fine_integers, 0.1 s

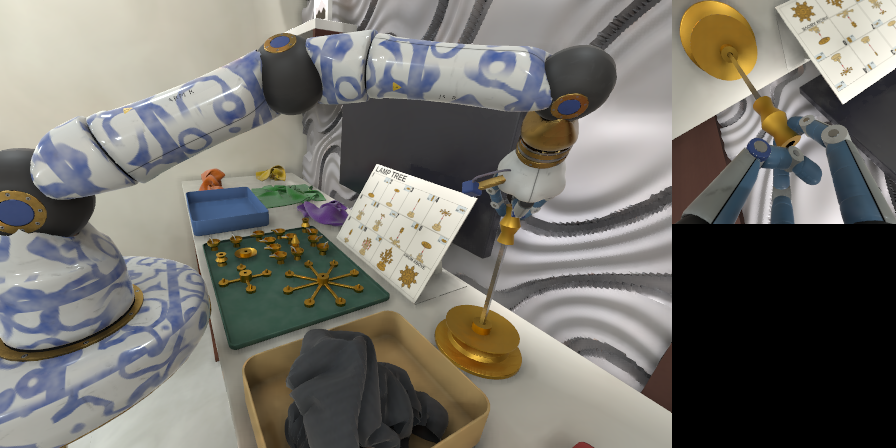R 721 -181 1079, 50 35 -79, 60 51 62, 21, tips 0 28 103, 13 5 147, -13 3 146. Base. Camera 203 -461 1255, 46 80 -39, 88 -48 4
72109,-18083,107919,11655,24368,8118,2121,0,2831,10267,1315,510,14656,-1311,273,14589,0,0,0

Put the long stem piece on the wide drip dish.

71998,-18076,104313,11673,24362,8103,664,0,2831,10191,-225,268,13935,193,155,13911,0,-9,0
